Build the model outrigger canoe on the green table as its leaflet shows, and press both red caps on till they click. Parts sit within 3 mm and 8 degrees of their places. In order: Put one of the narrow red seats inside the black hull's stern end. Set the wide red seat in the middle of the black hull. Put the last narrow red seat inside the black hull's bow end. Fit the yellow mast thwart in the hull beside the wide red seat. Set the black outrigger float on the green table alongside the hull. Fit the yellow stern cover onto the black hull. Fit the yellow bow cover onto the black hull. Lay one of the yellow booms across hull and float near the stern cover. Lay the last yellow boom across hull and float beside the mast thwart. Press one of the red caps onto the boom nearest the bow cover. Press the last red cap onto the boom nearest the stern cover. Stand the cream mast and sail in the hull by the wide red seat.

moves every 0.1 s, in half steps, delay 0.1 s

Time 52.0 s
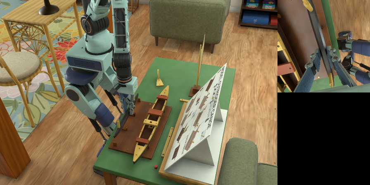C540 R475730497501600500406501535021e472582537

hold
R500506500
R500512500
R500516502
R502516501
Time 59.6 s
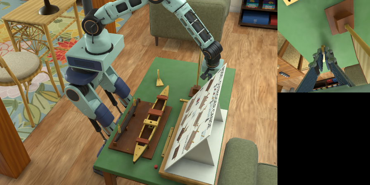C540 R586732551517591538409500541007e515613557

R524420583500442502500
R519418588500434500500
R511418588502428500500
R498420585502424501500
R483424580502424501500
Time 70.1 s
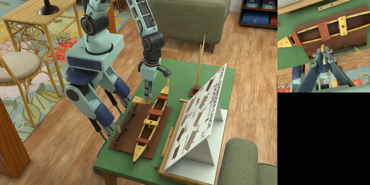C540 R499708494490599506457501410007e473578544

R478502394498580500500
R476504393498578500500
R474506387498578500500
R473506381498578499500
R473506379498576499500
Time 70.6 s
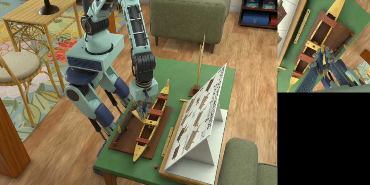C540 R493708464495599512407500463007e477591527

R471508380498570499500
R473508383498562500500
R475508397498548500500
R482508416498536499500
R488506441498524499500
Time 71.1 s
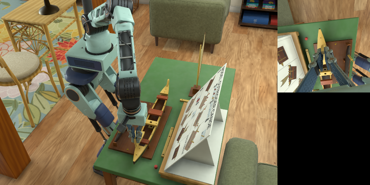C540 R485710433502599513403499524007e474612506

R493508465498512499500
R498516484498504500500
R499520494498502500500
R500514498
hold
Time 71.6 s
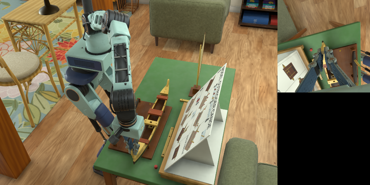C540 R483714424504599512407500536007e471621500

R500500502
hold
hold
R500504500
R500510500502500500500
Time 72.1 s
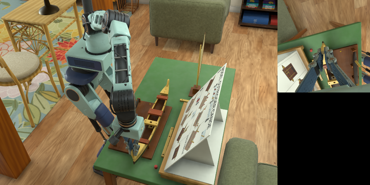C540 R483714424505599511406500535007e471621500

R500512500
R500512500
R500512500
R500510500
R500506500
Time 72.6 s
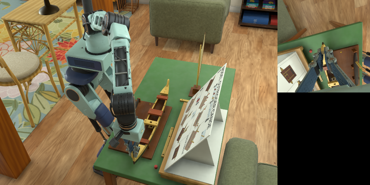C540 R483717424505599512406500535007e471623499

hold
hold
R500502500500500500511
R500500500
hold
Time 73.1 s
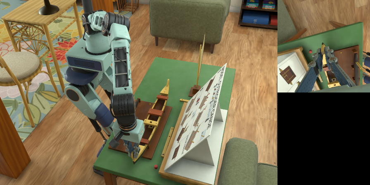C540 R483718424505599512406500535014e471623499

hold
hold
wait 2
R500484498
R499470496
R499460496
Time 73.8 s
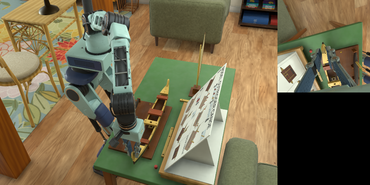C540 R483715423505599512406500535018e471623499

R499460496500498500500
R508462500500490500500
R518468508500482500500
R537472516498466500500
R549474523496450501495
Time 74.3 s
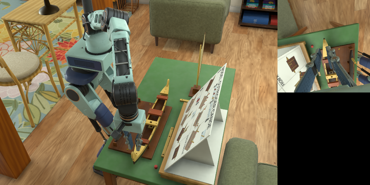C540 R486705424504599512403501526018e471619501

R556488527494438501500
R559508531494432499490
R554528528494428499500
R545542526493426498493
R538552522495426497500e520496516
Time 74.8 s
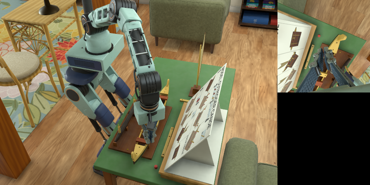C540 R501707432498600506406500465003e478613508

R533556517495426495500
R528566514495424495500
R523570511497426495500
R518570506497438497500
R513564503500450498500
